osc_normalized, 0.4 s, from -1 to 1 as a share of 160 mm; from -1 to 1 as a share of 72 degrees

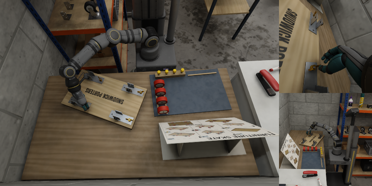R 507 -380 67, 10 -15 -98, 87 49 2, 16, tips 13 26 104, 20 55 105, 6 54 105. Base. Camera 842 -33 890, -44 -4 -90, 1 100 -5

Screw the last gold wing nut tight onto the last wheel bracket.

[-0.080, -0.005, -0.070, -0.072, -0.036, 0.196, 0.56, 0.000, -0.018, 0.001, 0.000, -0.006, 0.001, 0.000, 0.010, 0.000, 0.000, 0.000, 0.000]
